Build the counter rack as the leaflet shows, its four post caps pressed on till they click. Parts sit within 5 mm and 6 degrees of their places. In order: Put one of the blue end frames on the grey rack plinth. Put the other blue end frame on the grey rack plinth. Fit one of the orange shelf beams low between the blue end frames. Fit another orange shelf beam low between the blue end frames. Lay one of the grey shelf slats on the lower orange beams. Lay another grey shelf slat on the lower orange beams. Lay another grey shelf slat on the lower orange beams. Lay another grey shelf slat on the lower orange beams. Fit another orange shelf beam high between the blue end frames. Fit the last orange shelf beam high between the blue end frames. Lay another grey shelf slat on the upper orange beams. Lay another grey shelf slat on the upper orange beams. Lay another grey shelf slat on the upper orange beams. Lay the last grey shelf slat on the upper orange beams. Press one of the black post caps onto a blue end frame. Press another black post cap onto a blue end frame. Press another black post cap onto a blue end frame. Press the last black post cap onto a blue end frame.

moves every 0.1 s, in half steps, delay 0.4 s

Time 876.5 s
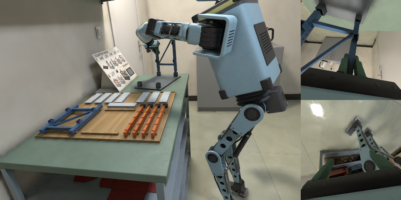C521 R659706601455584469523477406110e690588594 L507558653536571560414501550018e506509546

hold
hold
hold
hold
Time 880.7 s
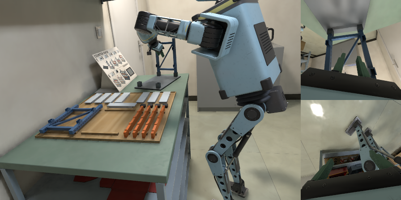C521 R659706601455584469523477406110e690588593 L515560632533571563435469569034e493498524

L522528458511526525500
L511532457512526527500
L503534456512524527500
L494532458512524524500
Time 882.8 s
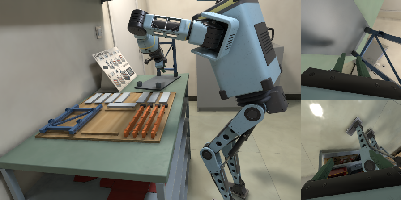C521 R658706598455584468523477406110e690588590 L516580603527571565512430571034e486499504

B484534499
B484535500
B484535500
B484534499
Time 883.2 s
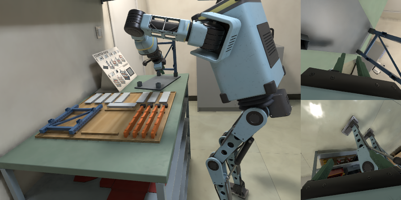C521 R656706584455584469523477405110e687588576 L513580590527571565512430571034e483499491

B485532499
B486529499
B488525499
B490520499
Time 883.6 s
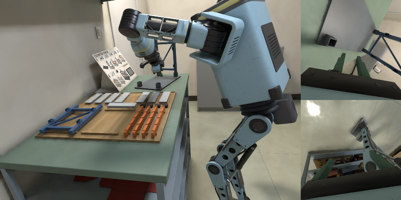C521 R652706567455584469523477405110e683588560 L509580573527571565512430571034e479499475

B493514500
B496508500
hold
hold
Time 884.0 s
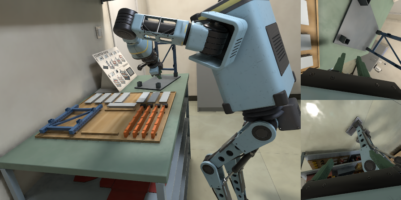C521 R649706555455584469523477405110e681588547 L507579561527571565512430571034e477499463

hold
hold
hold
L481502480504506507500
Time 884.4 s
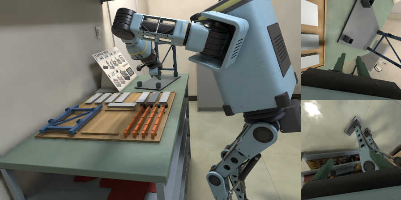C521 R649706553455584469523477405110e680588545 L506579559527571565512430571034e476499461

L458502459506514513500
L441504442508520519500
L432504434509522524500
L429504431511524525500
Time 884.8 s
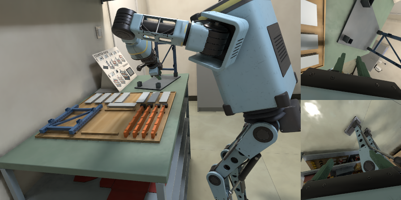C521 R649706553455584469523477405110e680588545 L505580558527571565515430570034e475499459

L431504433511524525500
L428506432511524525500
L428504432509524524500
L428504432509524524500
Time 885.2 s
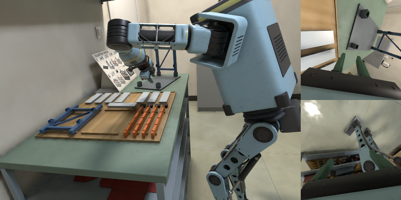C521 R649706553455584469523477405110e680588545 L493580546525571566534430562034e472508444

L428504432511524525500
L428506432509524526500e516516445
L428506432509524526500e516510453
L428504432509524526500
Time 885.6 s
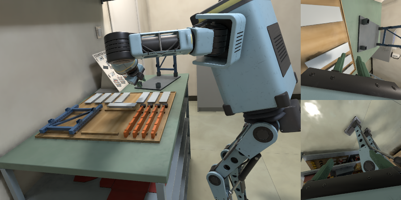C521 R649706553455584469523477405110e680588545 L477581530524571566557434549034e472517424

L428506432509524526500
L428504432509524526500
L428506432508524525500
L428504432508524525500
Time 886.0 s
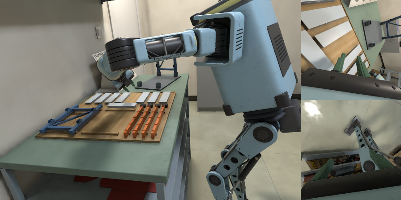C521 R649706553455584469523477405110e681588545 L459583513522571567579447531034e477522409

L428504432509524526500
L428506432507522528500e503502495
L428506432507522528500
L428504432507524528500
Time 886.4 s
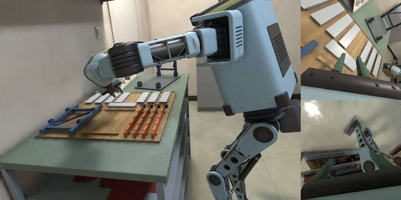C521 R649706553455584469523477405110e681588545 L444584498520571568591462513034e479525404

L427508431506524526500
L428506432506524526500
L432510437508522525500
L453526456504514517500
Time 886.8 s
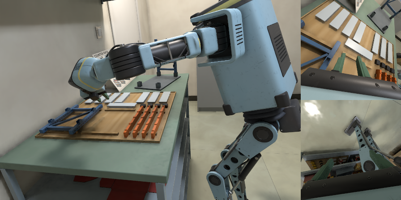C521 R649706553455584469523477405110e680588545 L428585482518571568598481494034e480527404

L475538476502506509500
L489528491
L496510498498500501500
hold
